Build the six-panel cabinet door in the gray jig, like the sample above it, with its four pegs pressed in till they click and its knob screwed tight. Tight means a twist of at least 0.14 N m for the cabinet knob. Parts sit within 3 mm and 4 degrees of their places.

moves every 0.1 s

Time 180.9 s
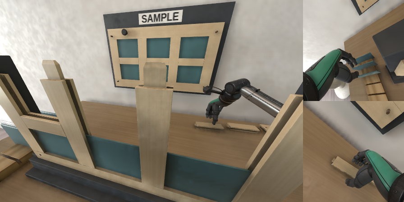C525 R583587367495599484518516597059t515509624i521584625m504584625r487585622l472587609e601555271 L375531330497600491497491401018t515470624i524437625m507437626r490460566l479461560e386542256 E500504

R497512504
R501506500500500500500
hold
hold
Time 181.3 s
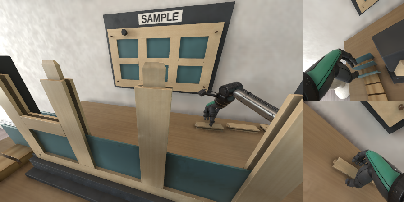C525 R582591368496599483518517597059t515509624i521584625m504584625r487585622l472587609e599556272 L375531330497600491496491401018t515470624i524437625m507437626r490460566l479461560e385542256 E500504

hold
R502507500501500499500
R504515501t500503500i500497500m500497500r500497500l500498500
R503518501500500499500t500506500i500495500m500495500r500495500l500496500
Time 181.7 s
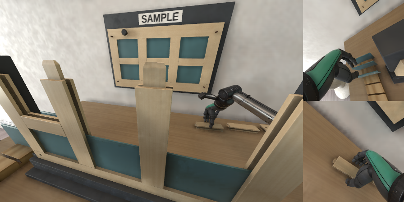C525 R583595369498599484518516597057t515511624i521582625m504582625r487583622l473585609e599557271 L375531330497600491496491401018t515470624i524437625m507437626r490460566l479461560e386542256 E500504

R501516500i500495500r500495500l500496500
R500510500t500505500i500495500m500495500r500495500l500496500
Rt500504500i500495500m500495500r500495500l500496500
Rt500504500i500495500m500495500r500495500l500496500
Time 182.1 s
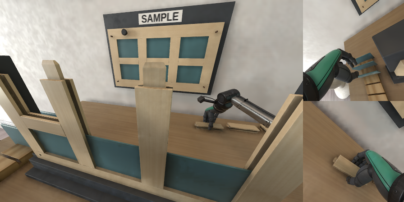C525 R583599369498599484518516597044t515517624i521576625m504576625r487576622l473580609e599559271 L375531330497600491496491401018t515470624i524437625m507437626r490460566l479461560e386542256 E500504

Rt500504500i500495500m500495500r500494500l500496500
Rt500504500i500496500m500495500r500494500l500496500
Rt500504500i500496500m500495500r500494500l500496500
Rt500499500i500499500m501500500r500494500l500496500
